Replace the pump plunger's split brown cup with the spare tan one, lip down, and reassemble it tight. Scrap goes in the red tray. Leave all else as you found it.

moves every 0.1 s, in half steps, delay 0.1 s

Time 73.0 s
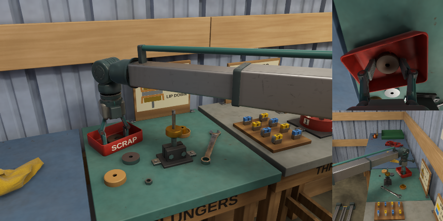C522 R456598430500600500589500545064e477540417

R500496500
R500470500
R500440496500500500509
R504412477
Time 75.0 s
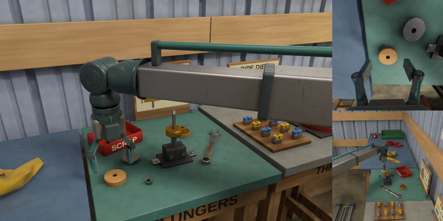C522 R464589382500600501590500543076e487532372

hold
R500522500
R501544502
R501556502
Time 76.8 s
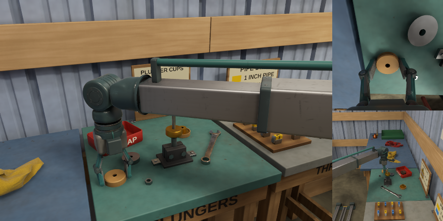C522 R464599382500600500590500543056e487541373

R520402512
R543390524
R564388538
R581392547
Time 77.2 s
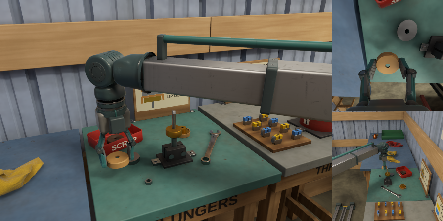C522 R469581385500600500590500543056e493526375

R588396552
R592400552
R594402555
R596408554
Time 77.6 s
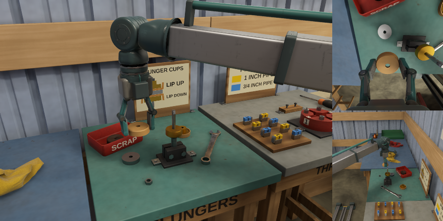C522 R482567393500600500590500543056e503514380

R601428559
R600454557
R581490547
R555516534
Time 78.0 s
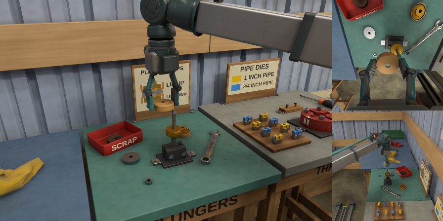C522 R500556403500600500590500543056e521503390

R528524517
hold
hold
hold
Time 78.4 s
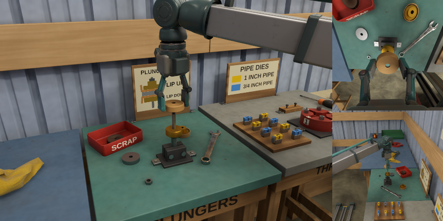C522 R503559405500600500590500543056e524506391

hold
R500514500
R500526500
R500532500
R500532500
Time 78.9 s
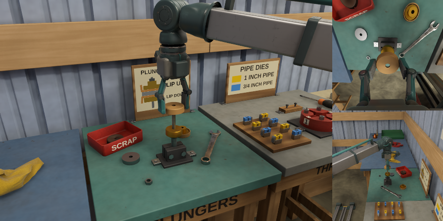C522 R503562405500600500590500543056e524509391

R500538500
R500546500
R500556500
R500560500
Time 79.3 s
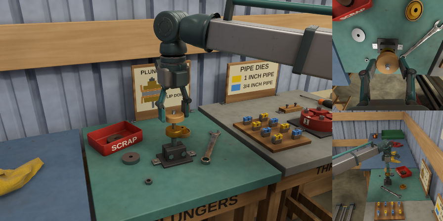C522 R503568405500600500590500543056e524513391

R500552500
R500542500
R500526500
hold
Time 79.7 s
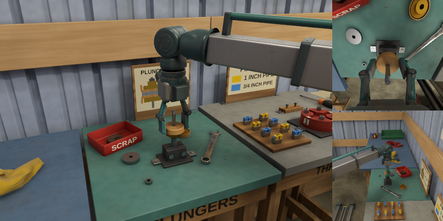C522 R503576405500600500590500543056e524520391

R500504500
hold
hold
R500502500500500500511
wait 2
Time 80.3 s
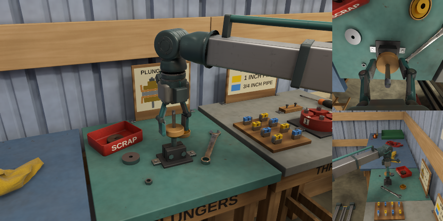C522 R503577405500600500590500543058e524522391

hold
hold
hold
R500484500
R500456500
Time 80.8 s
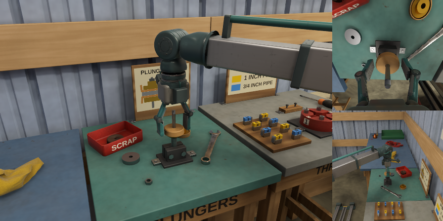C522 R503577405500600500590500543067e524522391

R500422500
R500394500
R488386500500500500504
R465394499
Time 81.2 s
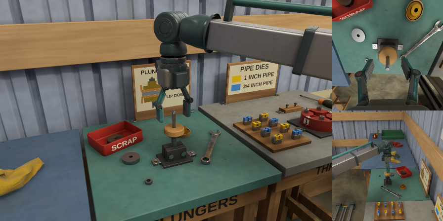C522 R503564405500600500590500543067e524513391

R436434499
R413488500
R404540500
R406578499
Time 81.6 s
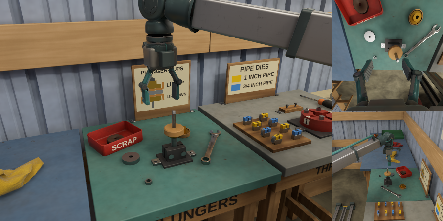C522 R493555405500600501590500543071e516502392

R415598499
R419610499
R428612498
R437612498
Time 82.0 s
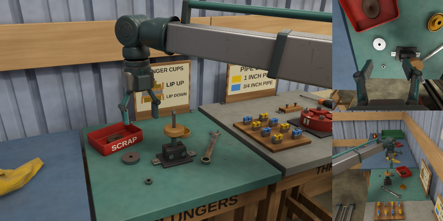C522 R478573405500600500590500543071e499518392

R456604499
R473588501
R488564500
hold
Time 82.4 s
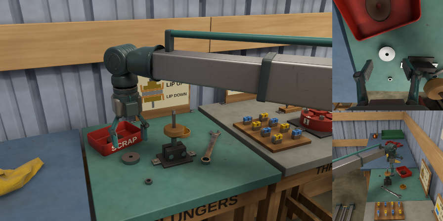C522 R472587405500600500590500543071e494529393

hold
R500504500
hold
hold
R501520502
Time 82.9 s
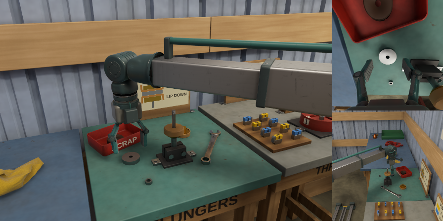C522 R472590405500600500590500543071e494533392

R501540502
R499550503
R498546501
R500530500
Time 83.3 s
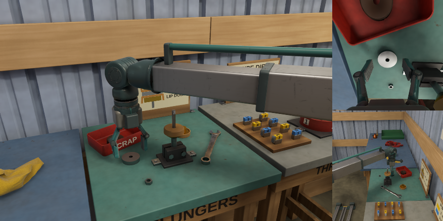C522 R472595405500600500590500543071e494537393

hold
hold
R500502500500500500471
hold
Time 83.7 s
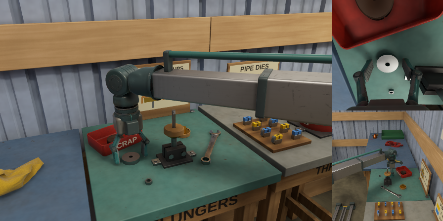C522 R472598405500600500590500543071e494541393

hold
hold
hold
hold
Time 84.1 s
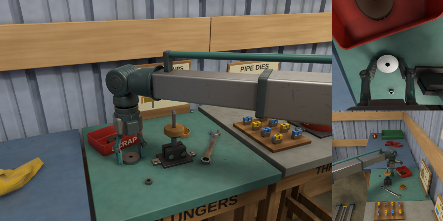C522 R472598405500600500590500543051e494541393

hold
hold
R500470500
R503438501
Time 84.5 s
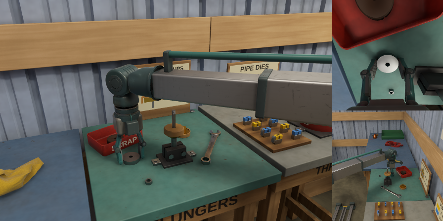C522 R472598405500600500590500543051e494540393

R513404499
R528384501
R546378500
R557376500
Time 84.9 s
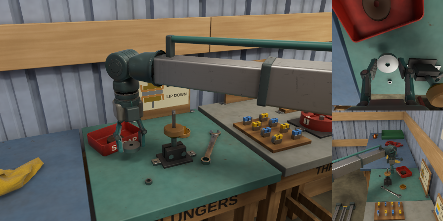C522 R473586405500600500590500543051e495530393

R566380500
R571382500
R577388499
R582398500
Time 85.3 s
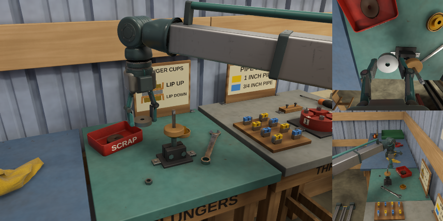C522 R483567405500600500590500543051e505513392

R594432501
R597468502
R573508501
R546530500
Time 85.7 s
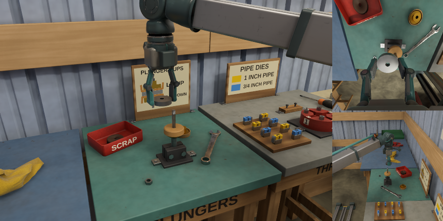C522 R499554405500600500590500543051e522502392

R519532501
hold
hold
hold
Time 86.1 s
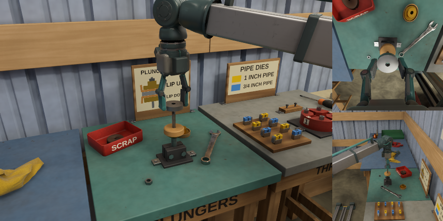C522 R503558405500600500590500543051e524505392

hold
R500508500
R500516500
R500530500
R502540499
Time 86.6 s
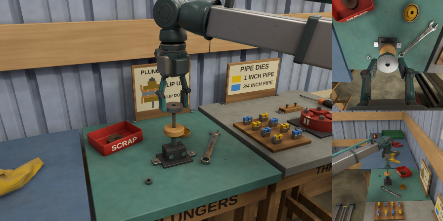C522 R503559405500600500590500543051e524506392

R502550499
R502556499
R500552500
R500542500
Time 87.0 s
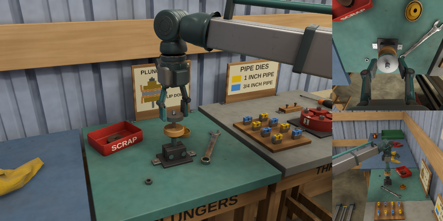C522 R503567405500600500590500543051e524513391

R500526500
hold
hold
hold
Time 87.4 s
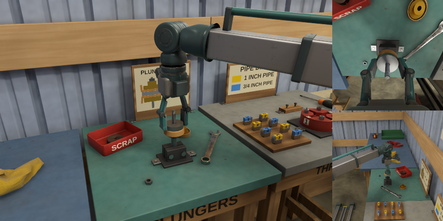C522 R503572405500600500590500543051e524518391

R500502500500500500512
hold
hold
hold
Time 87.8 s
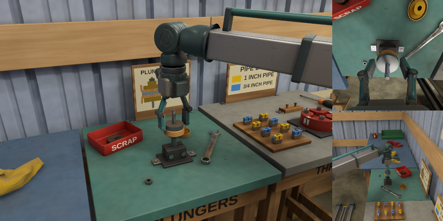C522 R503573405500600500590500543063e524518391

R500482500
R500452500
R500418504500500500513
R503392514
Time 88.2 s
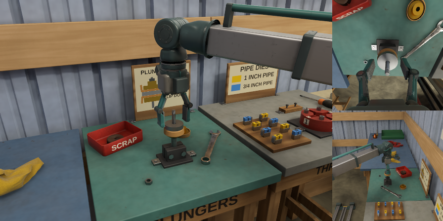C522 R503569405500600500590500543063e524516391

R509406541
R516448578
R522504607
R526548618
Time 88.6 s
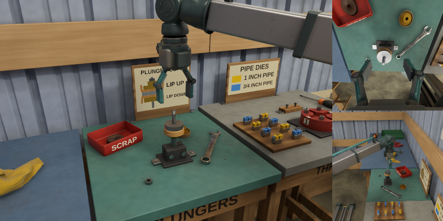C522 R505556415500600500590500543076e525504401

R525574616
R524588610
R523596604
R521600591500500500500
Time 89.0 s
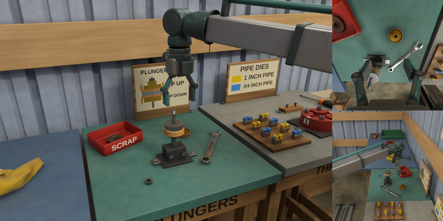C522 R509567431500600500590500543076e528511413

R516596571
R511588544
R504566520
R501540506
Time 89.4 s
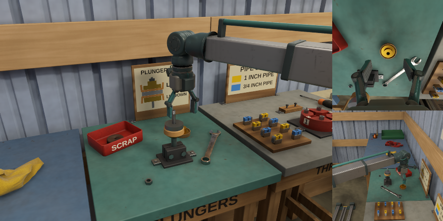C522 R511582442500600500590500543076e529525425

hold
hold
hold
hold
R500520500
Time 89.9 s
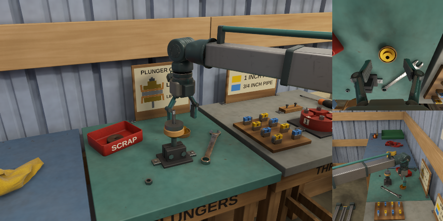C522 R511586443500600500590500543076e530530426

R500540500
R500554500
R500556500
R500550500
